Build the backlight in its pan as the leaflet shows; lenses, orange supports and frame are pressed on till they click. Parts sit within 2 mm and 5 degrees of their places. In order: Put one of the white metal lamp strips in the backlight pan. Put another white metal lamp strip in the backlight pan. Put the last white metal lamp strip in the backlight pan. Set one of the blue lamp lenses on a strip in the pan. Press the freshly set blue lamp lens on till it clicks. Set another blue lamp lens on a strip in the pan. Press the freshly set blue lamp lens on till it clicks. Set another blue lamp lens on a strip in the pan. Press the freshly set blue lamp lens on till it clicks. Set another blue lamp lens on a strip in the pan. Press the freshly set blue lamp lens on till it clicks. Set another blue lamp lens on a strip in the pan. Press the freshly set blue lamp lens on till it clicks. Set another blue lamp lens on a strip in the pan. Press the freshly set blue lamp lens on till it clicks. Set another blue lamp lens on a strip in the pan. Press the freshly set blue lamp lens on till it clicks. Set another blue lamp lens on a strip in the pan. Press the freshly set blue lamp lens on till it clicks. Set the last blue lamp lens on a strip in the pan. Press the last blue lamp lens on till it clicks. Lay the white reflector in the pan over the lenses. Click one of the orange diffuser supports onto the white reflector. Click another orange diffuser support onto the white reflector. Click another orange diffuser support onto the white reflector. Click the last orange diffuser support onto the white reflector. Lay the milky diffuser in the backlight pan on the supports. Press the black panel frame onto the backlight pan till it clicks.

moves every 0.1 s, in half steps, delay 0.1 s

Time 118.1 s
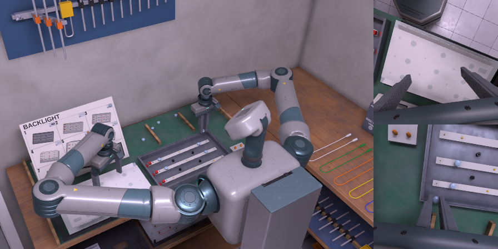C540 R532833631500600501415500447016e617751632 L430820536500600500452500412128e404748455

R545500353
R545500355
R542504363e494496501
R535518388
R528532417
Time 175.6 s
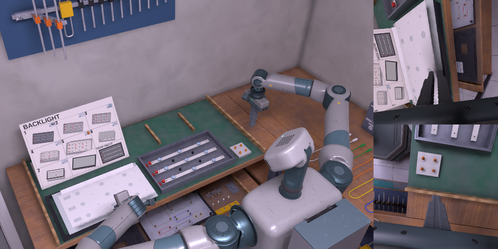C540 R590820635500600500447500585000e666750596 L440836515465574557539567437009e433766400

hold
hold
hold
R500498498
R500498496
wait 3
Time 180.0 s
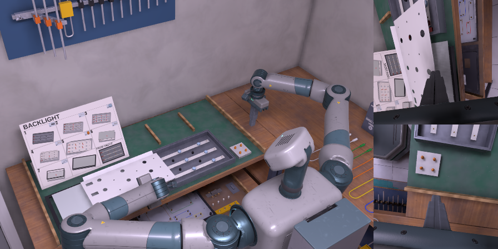C540 R590820635500600500447500585000e666750597 L465831535466576555540565436000e428763439

R500496498 L625494580e538498695
L625494580498502498500e551496688
L625494580498502498500
L625492578498502498500
L625492578498500498500
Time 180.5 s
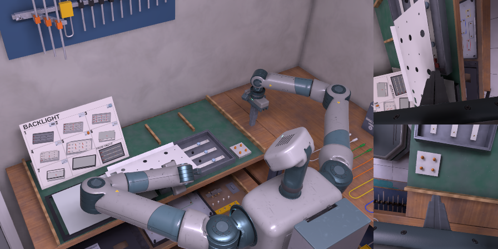C540 R590820635500600500447500585000e666750596 L491830552467577554541563434000e438762476

L625494578498500498500e588502652
L625494578e597500643
L623494578
L620494576500502498500
L603498564
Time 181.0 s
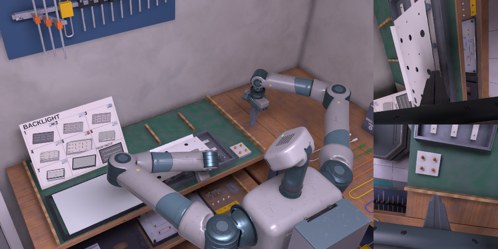C540 R590820635500600500447500585000e666749596 L513829567467578553541562433000e456763504

L581502550498502498500
L551514531
L528522515
L513522505
L504512500502500500500
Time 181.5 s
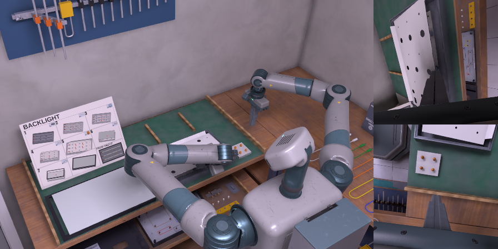C540 R590820635500600500447500585000e666749596 L524833574468579552541561432000e466765513

hold
hold
hold
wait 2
L496498496
hold
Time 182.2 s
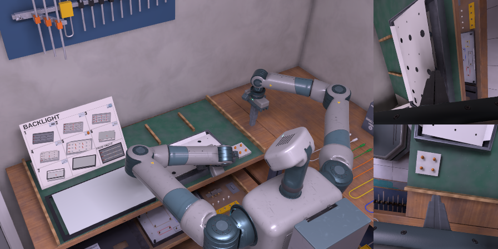C540 R590820635500600500447500585000e666749596 L524833574468579552541561433000e466766513

hold
hold
hold
L500504498500498500500
L500510498
L500516496
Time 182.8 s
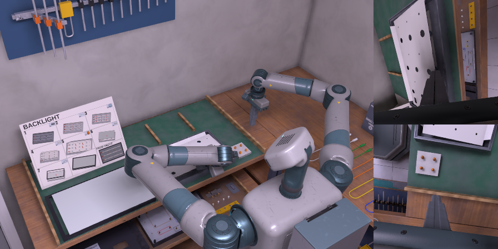C540 R590820635500600500447500585000e666749596 L523834574467579552542561433000e466766513

L500518496
hold
L500508498500500500510
L500502498500500500507
hold
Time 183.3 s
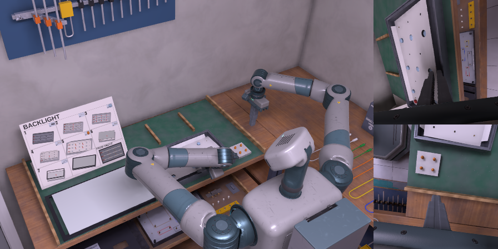C540 R590820635500600500447500585000e666749596 L523836574467579551542561433003e466768513

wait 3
L501494494
L503490492
L503488490
L505486489
L507482487
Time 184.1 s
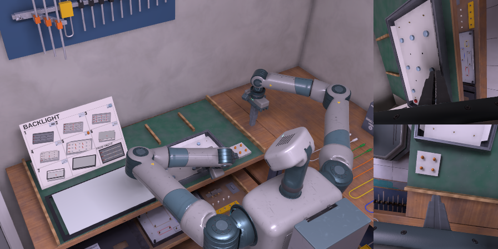C540 R590820635500600500447500585000e666749596 L524835572467579551542561433004e466768513

L509478485
L508474483e500480502
L508474483
L507480485
hold
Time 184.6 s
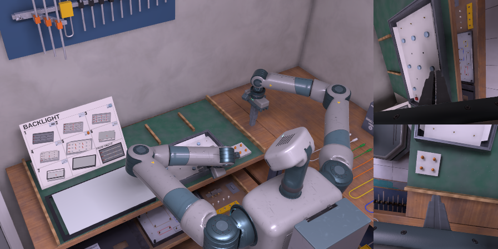C540 R590820635500600500447500585000e666750596 L525831570467579552542561433004e467764514

hold
hold
hold
L500484498
L500474498
L500474498
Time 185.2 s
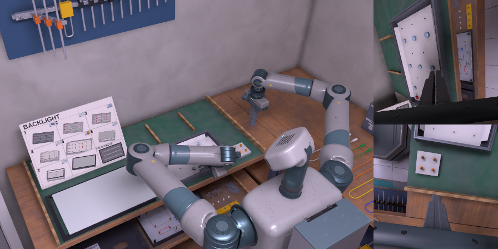C540 R590820635500600500447500585000e666749596 L526829570467579551542561433004e467763514

hold
hold
hold
hold
B501500500
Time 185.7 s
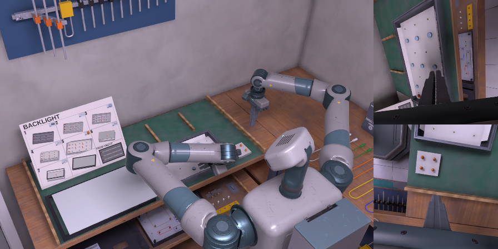C540 R590820635500600500447500585000e666750596 L526827570467579551542561433004e467762514

B508503500
B519507500
B528511500
B529512500
B522509500
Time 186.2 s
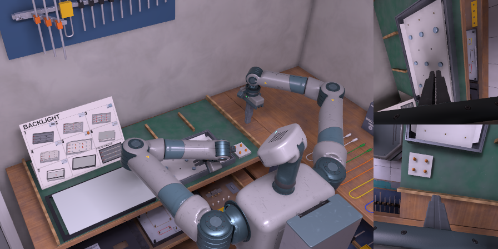C540 R581821642500600500447500585000e657750603 L517828577467579551542561433004e458762520

hold
hold
hold
hold
hold
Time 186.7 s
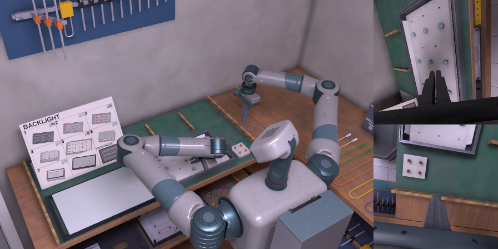C540 R581819643499600500447499585000e656749604 L517826577467579552542561433004e457762522

hold
hold
hold
hold
hold
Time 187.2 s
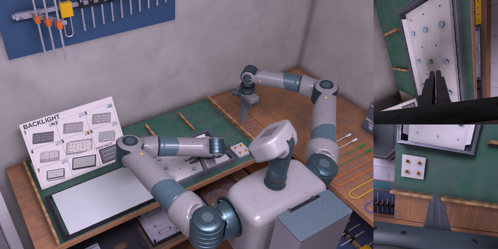C540 R580820643500600500447500585000e656749604 L515827578467579552542561433004e456762522

hold
hold
L500498496
R500498496500500500521 L500498496
R497502486 L487496491498500498500
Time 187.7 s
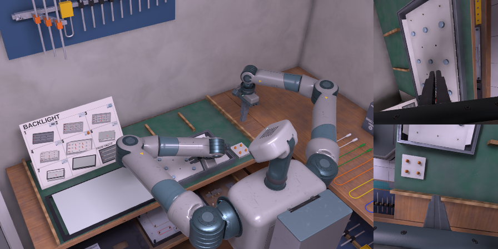C540 R579820643500600500447500585021e656750604 L515827578467579551542561433004e456762522

R489510471 L468496483496500496500
R480524444 L439494470489500493500
R470536419 L413492455485500489500
R464544399 L392490445481500488500
R461550389 L381490440478500486500
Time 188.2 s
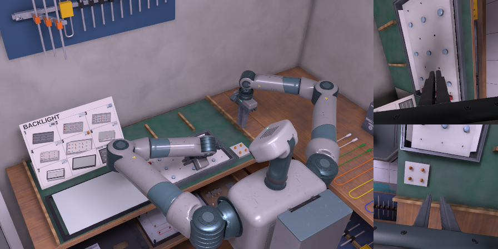C540 R576825633500600500447500585021e656751605 L504826572471584546544554428004e445760511

R465552397500500500500 L375490436476500484500
R471550412 L375490436476500484500e414482364
R480546438 L373488435476500484500
R488544461e481518506 L373488437476500486500
R494532481e490508503 L373488435476500486500
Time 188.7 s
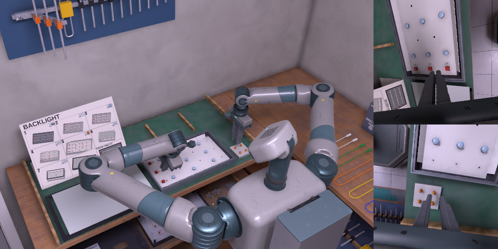C540 R570835618500600500447500585021e654755606 L479824560480593531549537421004e428757484

Re490508503 L375488436476500486500
L375486434476500484500
L375486436476500484500
R502500498 L375486434476500484500
L375486434476500486500
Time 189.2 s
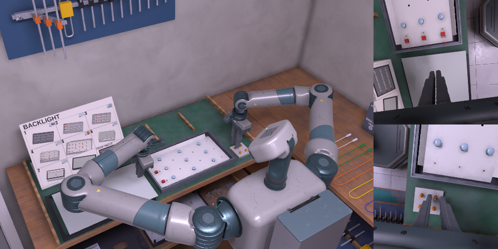C540 R570838617500600500447500585021e653756606 L454822548490598516552519416004e420756462

L377486436478500486500
L381488438479498488500
L400488448481498490500
L423490458485500491500e498496480
L453492473e499496490
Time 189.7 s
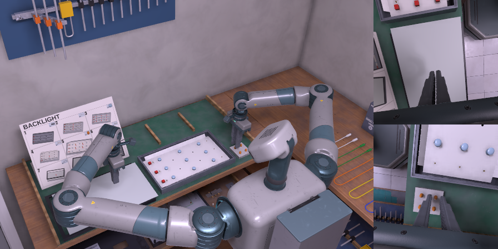C540 R570838617500600500447500585021e653756606 L433820537499600502553502415004e419756452

L474496485e500496496
L491496493498500500500
L498498496
hold
hold
hold
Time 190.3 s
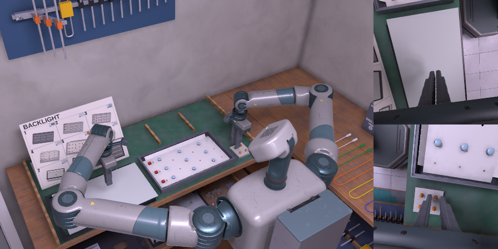C540 R570838617500600500447500585021e653756606 L429820535500600500553500415004e418756450

hold
L504498500
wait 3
R502510500
R504520500
R504530500
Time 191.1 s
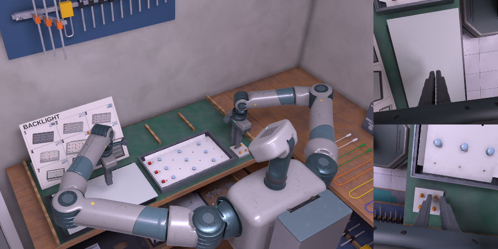C540 R570839617500600500447500585021e653757606 L430820535500600500553500415004e418756451

R502528500
R502522500
hold
R502504498
hold
